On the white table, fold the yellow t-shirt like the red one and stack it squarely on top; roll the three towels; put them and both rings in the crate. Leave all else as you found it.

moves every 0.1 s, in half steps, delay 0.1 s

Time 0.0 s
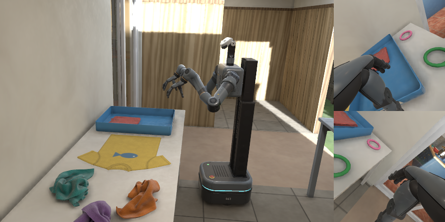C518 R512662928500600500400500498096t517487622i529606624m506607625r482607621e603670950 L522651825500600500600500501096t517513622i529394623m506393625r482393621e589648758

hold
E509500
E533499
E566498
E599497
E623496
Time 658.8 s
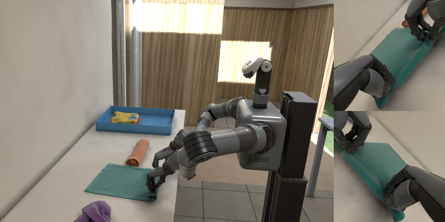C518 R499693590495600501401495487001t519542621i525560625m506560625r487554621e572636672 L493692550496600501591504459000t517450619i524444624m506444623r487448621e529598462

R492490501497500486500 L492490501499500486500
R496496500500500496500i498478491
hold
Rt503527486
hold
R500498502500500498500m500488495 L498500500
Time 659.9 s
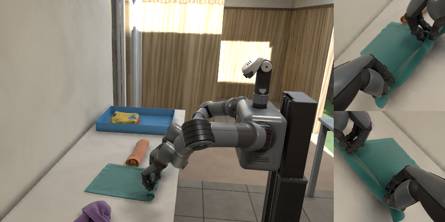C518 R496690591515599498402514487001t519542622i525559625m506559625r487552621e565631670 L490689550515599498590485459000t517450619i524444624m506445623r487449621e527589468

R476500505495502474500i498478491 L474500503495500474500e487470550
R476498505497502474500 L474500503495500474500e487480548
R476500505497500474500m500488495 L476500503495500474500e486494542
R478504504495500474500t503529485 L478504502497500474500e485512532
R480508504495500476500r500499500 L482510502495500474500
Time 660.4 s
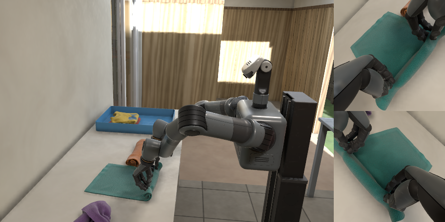C518 R490690592538592494408537486001t519541622i525559625m506559625r487552621e557629665 L483689551538592494583463459000t516450619i524445624m506445623r487449621e523583480

R480508502495500476500 L482510502495500476500
R482510504495500476500 L484512502495500476500
R482510504495500476500 L484512502495500476500i499518492
R482510502498500478500 L484510502496500478500
R482508502499500494500t501522490i499484493m500492496r500502500 L482508502499500494500t503488494i499513495m500504499r500498500
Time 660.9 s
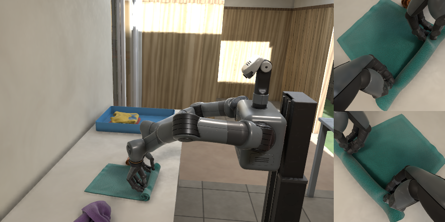C518 R486693592558581491419557484001t519540622i525558625m506558625r487551621e549629657 L479691552558581491573443461000t516450619i524445624m506445622r487449621e519592487

R482506504503500512500t499507497i499493497m500497498r499506500e500494502 L482506502503500510500t501503501i500503498m500499501r499494500
R488502503504500516500t498492501i500503500m500504500r499508500 L486502501502500516500t500518504i501494500m500493502r499489500
R492498503501500514500t498493502i500501500m500501500 L492500501501500514500t500516504i500497500m500495502r499494500
R492502503501500512500t498488502i501506500m500506500r499508500 L492502501501500512500t500519504i501492501m500492502r499492500
R492502501501500510500t499494501i500503500m500502500r500504500 L492502503501500510500t500507502i500496501m500497501r500497500
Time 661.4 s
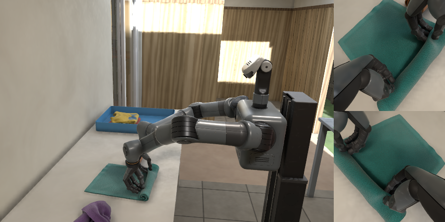C518 R481694593555583492417554485009t517535623i525560625m506561625r486558621e548629656 L475693552555583491575446461005t517462622i525441624m506440624r486440621e518594488

R492502501501500506500t500493500i501507500m500506500r499508500 L492502501501500506500t500508500i501492500m500493500r499493500
R492502501501500506500t501500499i500501500m500501500r500502500 L492502501501500508500t500501500i500499500m500499500r500499500
R492502501503500514500t501496500i500505500m500505500r499506500 L492502501504500516500t500505500i500495500m500495500r500495500e504480500
R494502501504500522500t500500499i500501500m500501500r500501500 L492500501504500522500t500501500i500499500m500498500r500498500
R494500501503500526500t500496500i500504500m500504500r500504500 L492498501503500524500t500504500i500496500m500495500r500496500
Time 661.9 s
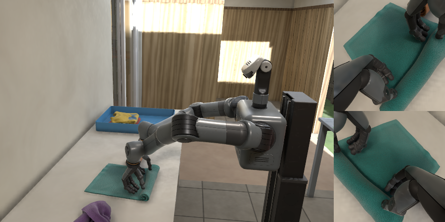C518 R479695593547588493412546486022t517528624i525566625m506566625r486566621e549629657 L472694553547588493579455460022t517473624i525434625m506434625r486434621e519592488

R492500503503500526500t500499500i500501500m500501500r500501500 L492500503503500524500t500501500i500499500m500499500r500499500
R492500501505500524500t500496500i500503500m500504500r500504500 L492502501505500524500t500504500i500496500m500497500r500497500
R494502501504500520500 L494504501504500522500e504498483
R496502498501500512500
L500500500502500504500
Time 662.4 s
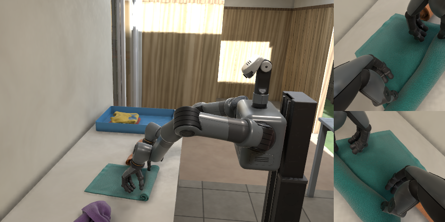C518 R476695594527596496404526487031t517523624i526570625m506571625r485571621e553631661 L470694553527596495587474459031t517477624i526429625m506430625r485429621e520587486

hold
L500500500
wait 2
L500500498
hold
L500500498
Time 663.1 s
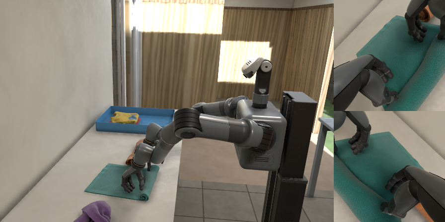C518 R476695594525597496404524487032t517522624i526571625m506572625r485572621e554631661 L469694553525597497588476458033t516478624i526429625m506429625r485429621e520587485

hold
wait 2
L500490500501500508500
L500480500501500514500t500499500i500501500
L502474500502500516500
L504474500502500518500
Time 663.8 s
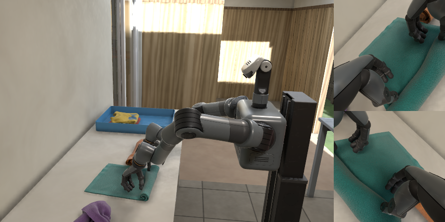C518 R476695594525597496404525487032t517522624i526571625m506572625r485572621e554631661 L469692553520598497589480458033t516478624i526429625m506429625r485429621e521587483

L504476500502500518500e509498475
L502476500504500516500
L500474500504500516500
L504478500504500516500t500501500i500499500
L518488498502500518500
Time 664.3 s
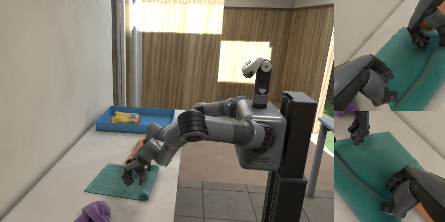C518 R476695594525597496404525487032t517522624i526571625m506572625r485572621e554631661 L469685553504600499591496458032t517477624i526429625m506429625r485429621e524587475

L534498494502500520500t500502500m500499500r500499500
L542504494504500520500i500499500
L544506493504500520500i500498500m500498500r500498500
L542504494504502520500
L542504494502502520500t500502500m500498500r500498500e510524479
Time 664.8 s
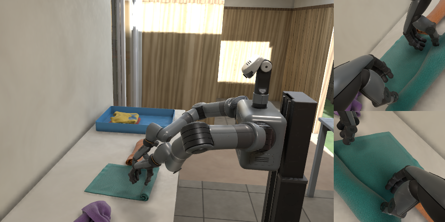C518 R476695594525597496404524487032t517522624i526571625m506572625r485572621e554631661 L477684552486599502590513459035t516479624i526428625m506428625r485428621e527594466

L542506494502500520500i500499500e506520485
L538506496504500520500
L524504497
L508502499500500504500
L500500500
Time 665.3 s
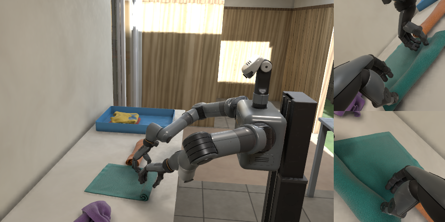C518 R476695594525597496404524487032t517522624i526571625m506572625r485572621e554631661 L486685551470595505586529459038t516481624i526426625m506426625r485426621e529600461

hold
hold
hold
L502512498501500508500t500501500i500499500m500499500r500499500
L504526500502498516500t500502500i500498500m500498500r500498500
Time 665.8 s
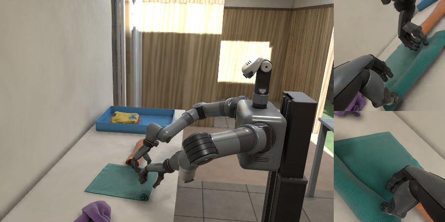C518 R476695594525597496404524487032t517522624i526571625m506572625r485572621e554631661 L486685551469595505586530459038t516481624i526426625m506426625r485426621e529600461

L504532500502498518500
L504530500504498518500t501500500i500500499m500500499r500500499
L504528500i500501500r500501500
L502524500500500500500t500499500i500501500r500502500
L500520500499500494500t500495499i500502500m500501500r501506500e495502509
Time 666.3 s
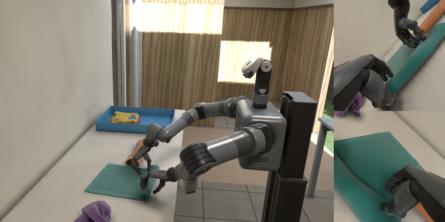C518 R476695594525597496404524487032t517522624i526571625m506572625r485572621e554631661 L486692551457590506582542461040t517482624i526425624m506425624r485425621e528610462

R500498502500500502500 L500520500t500499500i500501500r500501500
R500490502501500508500
R502480500503500514500m500499500r500499500 L500504500500500498500
R502474500504498516500
R502474500502498516500 Lt500503500
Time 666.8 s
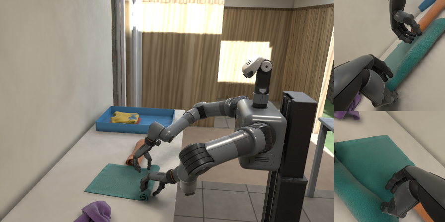C518 R476692594518598497402518487032t517522623i526571625m506571625r485571621e555631663 L486696551460591506583539461036t517478623i526426625m506426624r485426621e527611464

R500476500502500518500
R500476500504500518500t500501500 Lt500504500
R502476500504498516500 Lt501504501
R504478500502498516500t500499500i500501500m500501500r500501500 Lt501504501
R522488496502500520500 Lt501505501
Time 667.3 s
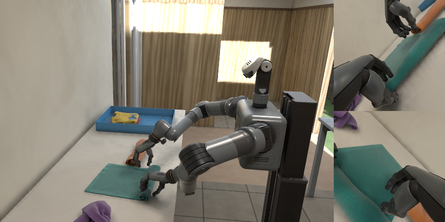C518 R476686594503600500401503486031t517523623i526571625m506571625r485571621e559630666 L486696551460591506583539461036t517479623i526426625m506426624r485426621e527610464

R542500494504500522500t500498500i500502500m500503500r500503500e532508521
R551506492504500522500t500498500m500502500 L502504498
R551506492502500522500t500498500i500502500m500502500 Li500499500
R551506492502500522500t500498500i500502500m500502500r500502500 Lt501505501
R548510493505500524500t500498500 Lt500506501
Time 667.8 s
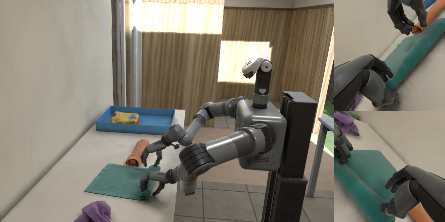C518 R486685592482598502403483486037t517520623i526573625m506574625r485574621e568633671 L486696551460591506583539461037t517479623i526426625m506426624r485426621e527611463

R532518495505500524500t500498500i500502500
R514528497505498524500t500498500m500502500r500502500
R506534499505498526500
R504534500503500524500t501500500m500500499r500500499 Lt500507500
R504530498t500501500i500499500m500499500 Li500501500
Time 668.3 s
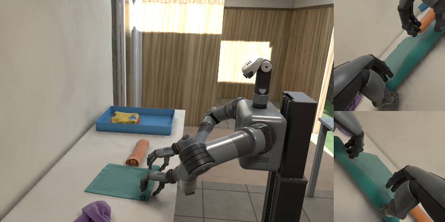C518 R492691592460592506409461485042t517518623i526576625m506576625r485576621e577641671 L486696551460591506583539461037t517479624i526426625m506426624r485426621e527610463

R500524500500500500500t500502500i500498500m500498500r500498500e500506496
R498520500500500496500t500504500i500496499m500499500r501494500e496500498
R498518500500500496500t500501500i500499500m500499500r500499500e496502496 Lt500506501
R500514500
R500506500500500498500i500501500
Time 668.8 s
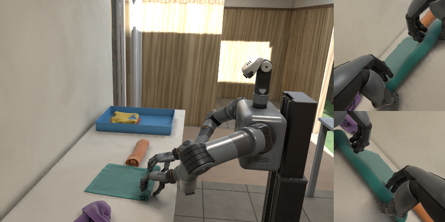C518 R492697591459591505409460485036t517521623i526573625m506574625r485573621e578645670 L486696551460591506583539461038t517480623i526426625m506426624r485426621e527610463

hold
Rt500497501
Rt500499501i500498500m500498500r500498500 Lt500501500i500502500m500502500r500502500
R498504502500500502500t501504500i500496500r501494500 L500506500498500502500t500496500m500501500r500505500
R498506502503500506500t501512498i499492499m500496499 L498506500499500506500t501488498i500506499m500503500
R496506502503500508500t502522494i499487497m500493498r500495500 L496506498501500508500t502478495i499511498m500506499r500504500
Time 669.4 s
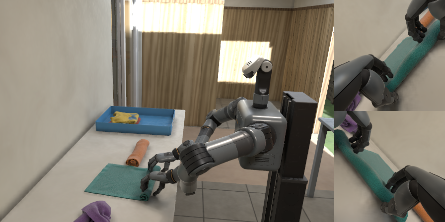C518 R492697591459591506410460485032t517524623i526572625m506573625r485570621e578645670 L486696551459591506583540460034t517478623i526428625m506427624r485429621e527611464

R496504500501500510500t502523492i499486496m500492498r500496500 L496504498503500510500t502477493i499513497m500507498r500503500
R498502500501500510500t502515495m500493499r500496500 L498502498501500510500t502477492i499516496m500509498r500504500
R500504502501500510500t501508498i499493499r500496500 L500502500501500510500t502486495r500505500
R498504502501500512500t501506499r500497500 L500502500501500512500t501490497i499511497m500506499
R496502502503500512500t501509497i499491498m500495499r500497500 L498504498501500512500t501491497i499511497m500506499r500504500
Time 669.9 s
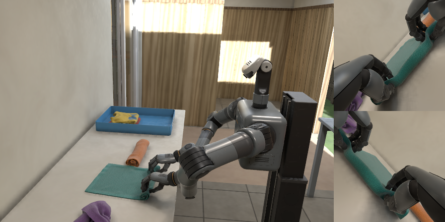C518 R491697591450587506414452484008t518540620i525564623m506566623r486564621e579647669 L485696551451587507579548461008t518459619i525436624m506434623r486435621e527614464

R496504502503500514500t501508498m500494499r500497500 L498504498501500514500t501492498r500504500e497512508
R498504502501500514500t501509497i499490497r500497500 L498504498502498516500t501491497
R498506502502502516500t501510496i499489497m500494498 L496504498502498516500i499511497m500506498r500503500
R498504502502502516500t501509497i499490497m500494498r500498500 L496504500502500516500t501492497
R498504502503500512500t500508498r500498500 Lt501493498i499510498m500505499
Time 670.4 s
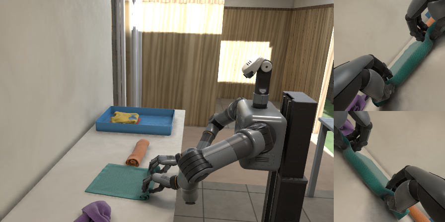C518 R490697591439579508421441483006t518541620i525563624m506565624r486561621e581650668 L485696551439579508571559462006t518459620i525436624m506436624r486439622e527618466

Rt500506499i499492498m500495499 L498502498500500504500t501494499r500502499
R498502502500500500500t500505499 Lt501495499i499509498
Rt500508497i499490497m500494498r500498500 Lt501492497i499511497m500506498r500502500
Rt502518492i499484495m500490497 Lt502481492i499517494m500509497r500502500
Rt503523489i498481493m500489496 Lt503476488i498520492m500510496r500502500
Lt503475488m500510496
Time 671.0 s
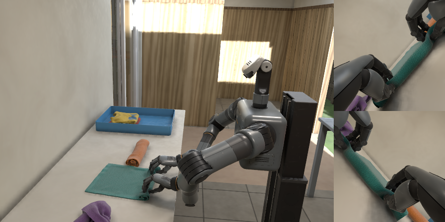C518 R490697591437577509423438483005t518541621i525562624m506563624r486558621e582651668 L484696551437577509569562463005t518459621i525438625m506438624r486442621e527620467

R498502502500500498500t503524488i498481493m500490496r500498500 L500502500500500498500i498520492m500510496r500502500
R502498502499500488500i498480492m500489496 L504500498499500488500
R506496501498502478500 L506496497496500478500t503476488i498521492m500511496r500502500
R508494499497502474500t503525488e489480509 L508494497495500472500t503475488e501464488
R510494499497500472500i498479492r500499500 L510494497497500472500r500502499e501460490
R510494499495500472500t503525487m500489495 L512494497497500472500t504474487m500511495r500502499e503464490
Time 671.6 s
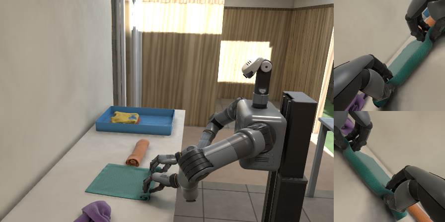C518 R492697591447584508416448484004t518541621i525562625m506562624r487557621e581648669 L486696551447585507577551461004t517459621i525438625m506438625r487443622e527615465

R512492499495500472500t503526487r500498500 L512492497495500470500i498522491m500512495r500502499
R514490499497500470500 L512490497495500468500r500502500
R514486499497500468500m500489496 L514488497494500466500
R514484499494500466500i498479492 L516486496494498466500t504472486r500502500
R514484497494500466500t503527486m500489496 L516484496497500468500
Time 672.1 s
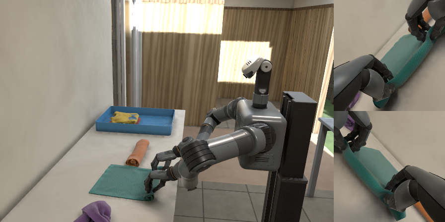C518 R496695591471596504405472485004t518541622i525561625m506561624r487555621e577642671 L490694550472596504587527460004t518460622i525439625m506440624r487445621e528606462

R504486500497500470500t503528486r500499500 L504484500497500470500
R492484501497502474500m500489496 L490484501495500474500e497452510
R486486503497502476500i498480491r500499500 L484486502495500476500e494454521
R486486503496500478500t503529485 L484486502498502478500
R490490503t503530485 L490490501499502486500r500501500
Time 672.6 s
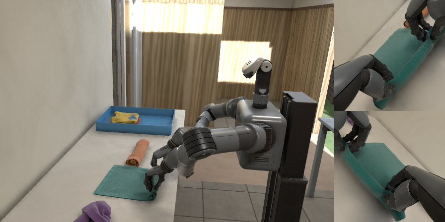C518 R497692590497600500401498486003t518539622i525559625m506559624r487554621e571635671 L491691550497600500591503459004t517461622i525440624m506441624r487446621e528595464

R496494500500500496500i498480492 Lm500510496
Rr500499500
Lt504470485i498520492
Rm500489496 Lm500510496
R500500502500500498500i498479491 L498500500500500498500
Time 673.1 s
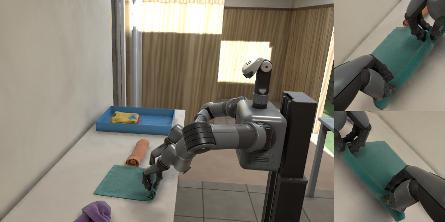C518 R496690591503600499401503486003t518539623i525559625m506559624r487553621e569633671 L490689550503600500591497459004t517461622i525441624m506441624r487447621e528592465

R494496503499502490500 L494496501499500490500i498521492
R486490503498502482500t503531484r500499499e475478495 L486490501496500480500m500510496r500501500
R478492502495500476500 L476492503495500476500i498521491
R474498505495500474500r500499500 L470496503495502474500t504468485m500511496
R472498505495502472500 L470500503495502474500t504468484r500501500
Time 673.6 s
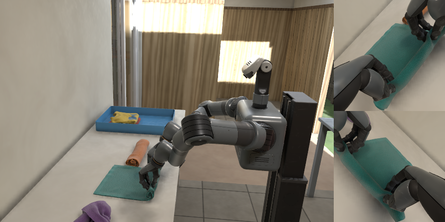C518 R493689591517599497402516487003t518539623i525559625m506558624r487552621e564630670 L487688551518598497589483459004t517462623i524442625m506442624r487447621e527587469

R470498505495502472500 L470500503495500474500i498521491m500511495
R470498505495502474500 L468500503495500474500t504467484r500502500
R472500505497500474500 L470500503495500474500e485500544
R474504505495500474500 L474504503495502474500m500511495e484518534
R478508504495502474500 L478508502495502474500t504466483e482534524
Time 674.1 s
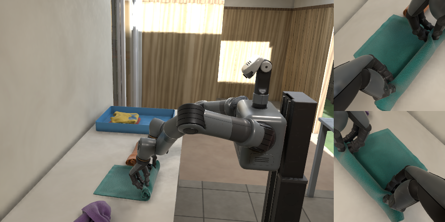C518 R486689592540591494409539487003t518538623i525558625m506558624r487552621e555628664 L479688552540591493582461459003t517462623i524442625m506443624r487449621e523582482

R480510504495502476500 L480510502495502474500i498521491e482544522
R480510504495500476500 L480510502495502474500e483546526
R478510504495500474500 L480512502495500476500
R478510504496500478500 L480510502496500478500
R480508502499500494500t502524490i499485494m500493497r500502500 L482508502499502494500t503474489i499515494m500508497r500498500
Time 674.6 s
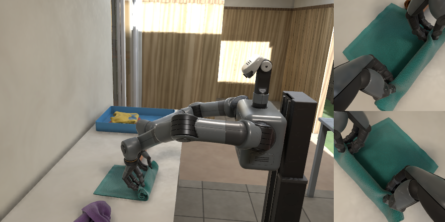C518 R481692593560579489420558485003t518538623i525558625m506557624r487552621e547628655 L474690553560579490571442460003t517463624i524443625m506443624r487449621e518593489

R482504504503500510500t500508497i500494498m500498499r500505500 L482506502503502510500t501489496i500506498m500503499r500495500
R488502503504500516500t499494500i500504500m500505500r499511500 L488502501504500516500t500505500i500495500m500495500r499490500
R492502503503500514500t499496500i500501500m500502500r499506500 L492500501501500514500t500501500i500499500m500499500r499494500
R492502501501500510500t498490500i501506499m500507500r499509500 L492502501501500512500t500507500i501495500m500494500r499492500
R490502501501500508500t499494501i500503500m500504500r500503500 L490502501501500510500t500503499i500498499m500497500r500497500
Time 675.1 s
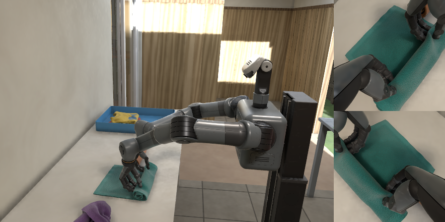C518 R477693594554584491416553486011t518533623i525561625m506561624r486561621e546629654 L470692553554584490574447459010t517466624i525439625m506440625r486441621e518595491

R492502501501500508500t499490500i501508500m500507500r499507500 L492502501501500506500t499509499i501492499m500492500r499493500
R494502501501500508500t500497500i500503500m500502500r500503500 L492502501501500508500t500502500i500499500m500499500r500498500
R494500501503500514500t500497500i500504500m500504500r500505500 L494502501504500516500t500505500i500495500m500495500r499494500
R494500501504500522500 L494500501504500522500e507470493
R496500500505500526500t500498500i500502500m500503500r500503500 L496498500505500524500t500504500i500496500m500496500r500495500
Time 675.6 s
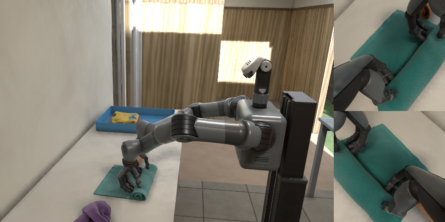C518 R475694594545589493411544487027t516525624i525568625m506568624r486568621e548629655 L468693553545589492579456458024t517474623i525433625m506433625r486433621e518593490

R498500502505500526500i500502500m500502500r500502500 L498498500505500526500t500502500
R498500500505500524500t500498500i500502500m500502500r500502500 L498500500505500524500t500502500i500497500m500498500r500497500
R498500500502500520500 L496502500504500520500t500502500i500498500m500498500
R498500498501500512500 L498502500503500512500e503496492
R498500500
